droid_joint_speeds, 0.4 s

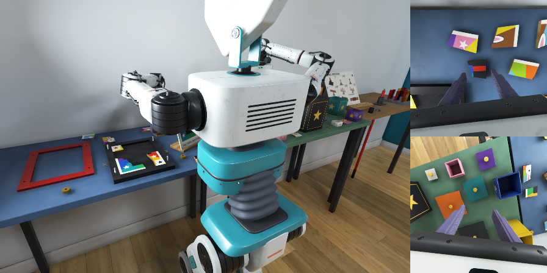R joints 124 64 -108 91 -75 103 -129, 450 -400 1029, 0 0 -100, 43 90 0, 74. L joints 93 8 -102 44 -79 84 43, 612 107 861, -1 0 -100, 14 -99 0, 67. Torso joints 313. Base. Camera -468 424 1323, 79 -44 -42, -48 -88 3

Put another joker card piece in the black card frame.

[0.00, 0.00, 0.00, 0.00, 0.00, 0.00, 0.00, 0.42, -0.02, -0.01, 0.00, -0.02, 0.00, -0.01, -0.01, 0.48, 0.000, 0.000, 0.000, 0.000]
